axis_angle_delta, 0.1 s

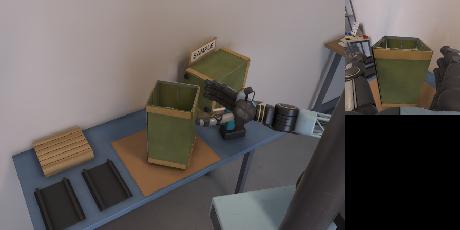R 587 133 289, 41 91 0, 91 -41 0, 152, tips 0 -97 172, 30 95 175, 0 95 175, -30 95 175. Base. Camera -243 426 986, 74 -16 -65, -19 -98 3

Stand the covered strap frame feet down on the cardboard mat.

position: -1.0 -2.3 5.4; rotation: 0.30 -0.24 0.92 0.2; thumb: 0.0 -0.8 -0.5; index: 0.0 0.8 -0.6; middle: 0.0 0.8 -0.5; ring: 0.0 0.8 -0.5
base: 0.0 0.0 0.0
